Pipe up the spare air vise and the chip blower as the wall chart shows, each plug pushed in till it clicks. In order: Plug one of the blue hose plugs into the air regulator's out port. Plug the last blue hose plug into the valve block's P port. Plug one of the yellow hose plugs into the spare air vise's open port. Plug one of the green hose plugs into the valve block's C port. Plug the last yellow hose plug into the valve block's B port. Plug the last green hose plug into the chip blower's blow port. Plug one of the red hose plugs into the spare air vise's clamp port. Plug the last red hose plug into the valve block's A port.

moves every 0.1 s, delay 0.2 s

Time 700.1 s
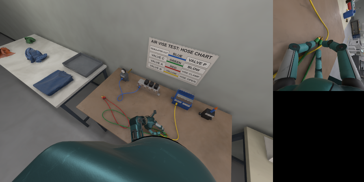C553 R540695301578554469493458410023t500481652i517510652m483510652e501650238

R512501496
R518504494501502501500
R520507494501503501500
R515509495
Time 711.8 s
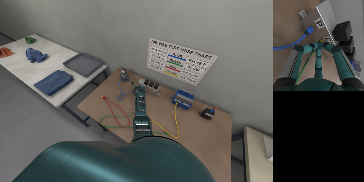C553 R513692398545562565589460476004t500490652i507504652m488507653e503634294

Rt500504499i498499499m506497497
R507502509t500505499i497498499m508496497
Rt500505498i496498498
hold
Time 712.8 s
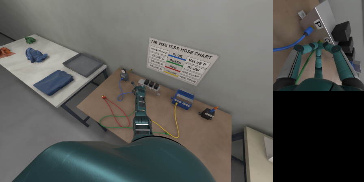C553 R513692397545561565588460475003t500490652i506503651m489506653e502635291

R499495493500499500500
R497489489500496501500
R497483482500490500500t500504499i498499499m504498498
R498481476500483498500i497498498m504498498
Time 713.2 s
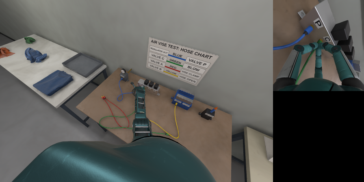C553 R511690394544560566589460477000t500491652i506503651m492505651e501637286

R504488473499479497500t500501500i500500501m500500501
R505495483499485498500t500504500i498499501m503499501
R503500494
Ri497498500m505497500
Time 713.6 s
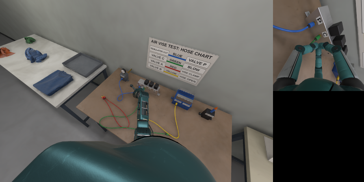C553 R511684385529560574591458498001t500491652i507504652m492505652e505643276

R499501501500500500500t500504497i495497497m505497497
R502500496500498500500t500502498i498499498m503499497
R506501489500495499500t500496499i504502499m497502498
R514504477500489498500t500490499i509505499m491505499
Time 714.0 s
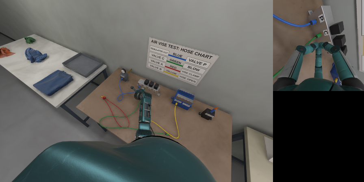C553 R511684385527560575591458501000t500492653i506504653m493504654e505643275

R521507465500483498500t500489500i510506500m491505500
R525509458500480498500t500492500
R526509455500479497500
R526509454500478497500
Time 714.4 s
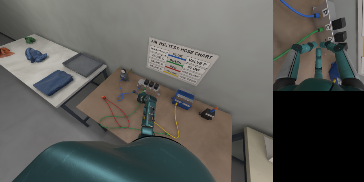C553 R517686374514560579588456517018t500482652i514508652m485508652e509646266

R526509454501477497500
R526509456501478497500
R525509458500479497500
R520507466500483498500
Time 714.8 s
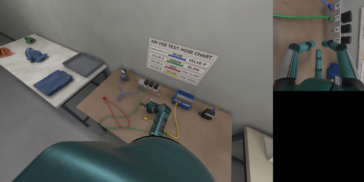C553 R527690355491558581576452543023t500480652i517510653m483510652e513648259

R514505477500488498500
R507503488500494499500
hold
hold
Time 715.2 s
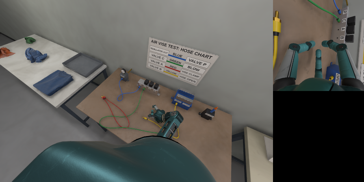C553 R534692342475558578564449558023t500480652i517510653m483510652e516647258

hold
R501497500e500497500
R501489500e500489500
R500481500e500481500
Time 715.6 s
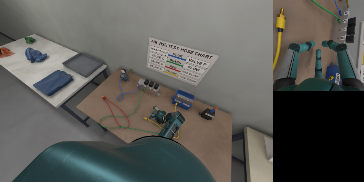C553 R534692341475558577563450559023t500480652i517510653m483510652e516647258

R500477500e500477500
R499477500e500477500
R500482500e500480500
R500490500e500488500
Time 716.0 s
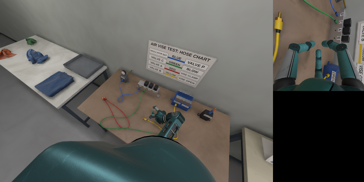C553 R534692341475558577563450559023t500480652i517510653m483510652e516646258

hold
hold
R499501496500497499500
R498503491501493498500
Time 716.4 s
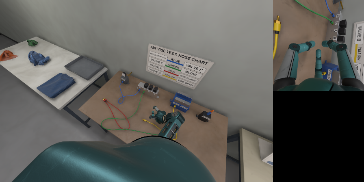C553 R534693341475558577563450559023t500480652i517510653m483510652e516647258

R497506484503487497500
R497510479504482496500
R496513476505479495500
R496514475506479494500
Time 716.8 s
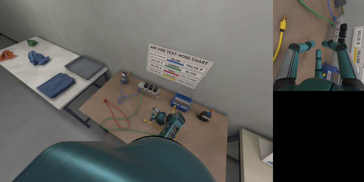C553 R533694336467557575553446565023t500480652i517510653m483510652e517647257

R496516474505478495500
R496517474503478497500
R497518477500480499500
R498518482497483501500
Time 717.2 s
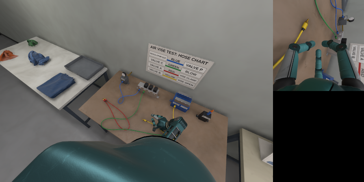C553 R531701325448555566527438573023t500480652i517510653m483510652e518647257

R499514488495488502500
R499508493496493501500
R499503497
R499501499499499500500
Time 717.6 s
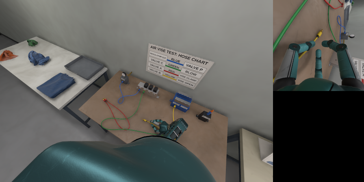C553 R530707318434555551512441580023t500480652i517510653m483510652e523645260

hold
hold
R497500503499500501500
R493500507498499502500
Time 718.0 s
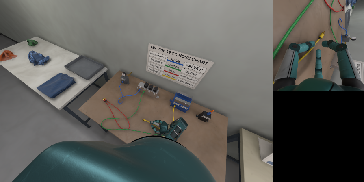C553 R529708318433556549510442580023t500480652i517510653m483510652e523645261

R488500511497497503500
R485500514495496504500
R483502515492496505500
R484505513490497504500t500502500i498499500m501499500
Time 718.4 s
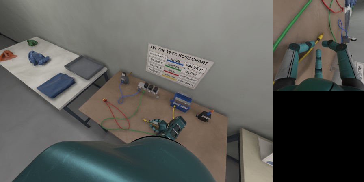C553 R526708321430555546510445583023t500480652i517510653m483510652e525643266

R488510509491498503500t500503499i496497498m504498498
R492513505493499502500t500502500i498499500m502499500
R496511502496500500500t500505500i496498500m504498500
R498508500498500499500
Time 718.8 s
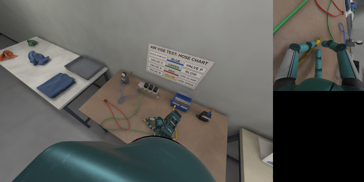C553 R520711325425556536510456589018t500482652i515509652m485509652e529637276

Rt500504500i496498500m504498500
R500502499499500500500t500503501i496498500m503498501
Rt500501500i497498499m502499499
Rt500504498i494497497m506497497
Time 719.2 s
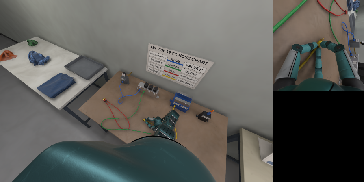C553 R519713326425557534510458590010t500488652i512507652m489507652e530636279

Rt500505498i494497497m506496497
hold
hold
R499500500t500501499i501500500m503498498
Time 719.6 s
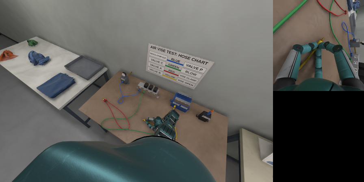C553 R519713325425557534510459591005t500489652i508504651m489506652e531635279

R500498500t500496500i506503501m498501499
R501491499t500492500i509505502m494503500
R503485498t500492500i509505501m494504500
R502488498t500495500i506503501
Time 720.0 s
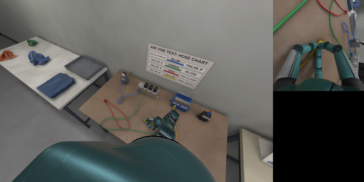C553 R519712325425557534510459591009t500486652i510506651m488507652e529637277

hold
hold
hold
hold
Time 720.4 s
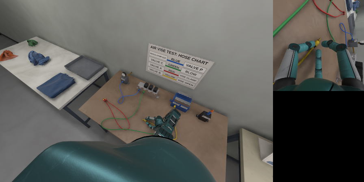C553 R520709325425557534510459591023t500480652i517510652m483510652e528638275

hold
R499502500500499498500
R498504501499499497500t500502500i498499500m502499500
R498509502499499498500t500503499i496498499m503498499
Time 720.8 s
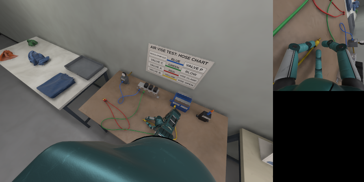C553 R520709325425557534510459591023t500480652i517510652m483510652e528638275

R499511502499499499500t500502500i498499500m501499500
R500510500t500504500i496498500m504498500
R501506500
R501504499t500503500i496498500
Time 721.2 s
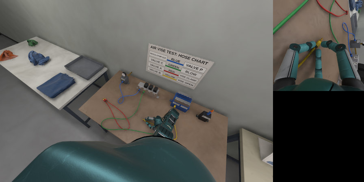C553 R519712325426560532507460591018t500482652i515508652m485509652e529636278

Rt500503501i496498500m503498501
Rm500500501
Rt500501500i497498498m502499499
Rt500504498i494496497m506497497
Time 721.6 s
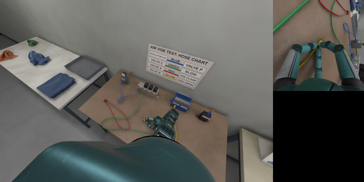C553 R519713326426560532507460591008t500488652i511506652m489506652e530636279

hold
hold
R499501500
R499500500t500501499i498499499m503498498
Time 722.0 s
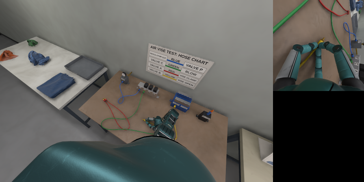C553 R519713325426560532507460591006t500489652i508505651m489506652e530636279

R498499500t500497500i503502500m499501500
R498499501t500500501i500500501m501499500
R498501501t500503499i497498499m504498498
R499503500
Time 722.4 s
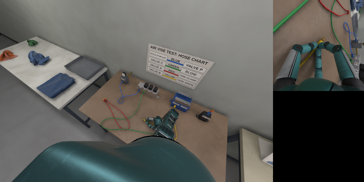C553 R519713325427560532507460591008t500487652i509505651m489507652e529636278

hold
hold
hold
R501498502500502500500m504498498
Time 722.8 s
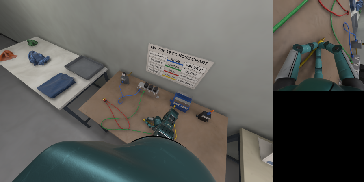C553 R519713326426560532507460591006t500488652i508505652m489506652e529636279

R503493504501504502500t500503499i496498498m505497498
R505486508502507504500m504498498
R506481511503511506500t500503499i498499499
R505482514504516507500
